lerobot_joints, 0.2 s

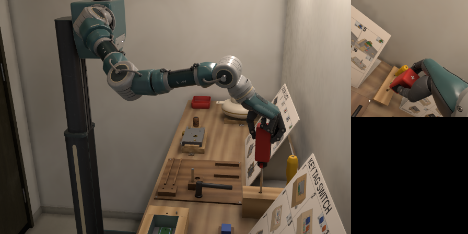R joints 50 47 -19 55 56 -66 -15, 666 -488 249, 2 3 -100, 100 0 2, 34, tips 29 22 124, 22 72 125, 5 69 125, -10 43 56, -22 42 51. Torso joints 890. Base. Camera 578 -1538 693, -15 93 -35, 99 15 -2
{"j1.pos": 50.0, "j2.pos": 47.5, "j3.pos": -19.1, "j4.pos": 55.4, "j5.pos": 56.1, "j6.pos": -66.1, "j7.pos": -14.5, "grip.pos": 36, "thumb_x.pos": 29.1, "thumb_y.pos": 21.7, "thumb_z.pos": 123.6, "index_x.pos": 22.2, "index_y.pos": 72.2, "index_z.pos": 125.2, "middle_x.pos": 4.7, "middle_y.pos": 69.5, "middle_z.pos": 124.7, "ring_x.pos": -10.3, "ring_y.pos": 43.3, "ring_z.pos": 56.1, "little_x.pos": -21.9, "little_y.pos": 41.7, "little_z.pos": 50.6, "t1.pos": 890.4, "forward.pos": 0.0, "left.pos": 0.0, "turn_left.pos": 0.0}

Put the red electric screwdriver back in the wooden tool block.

{"j1.pos": 49.7, "j2.pos": 46.9, "j3.pos": -18.9, "j4.pos": 53.3, "j5.pos": 57.3, "j6.pos": -65.0, "j7.pos": -17.7, "grip.pos": 20, "thumb_x.pos": 26.4, "thumb_y.pos": 51.4, "thumb_z.pos": 113.9, "index_x.pos": 21.9, "index_y.pos": 57.0, "index_z.pos": 121.2, "middle_x.pos": 5.6, "middle_y.pos": 56.3, "middle_z.pos": 119.2, "ring_x.pos": -10.6, "ring_y.pos": 42.5, "ring_z.pos": 56.0, "little_x.pos": -21.3, "little_y.pos": 41.5, "little_z.pos": 50.8, "t1.pos": 890.5, "forward.pos": 0.0, "left.pos": 0.0, "turn_left.pos": 0.0}
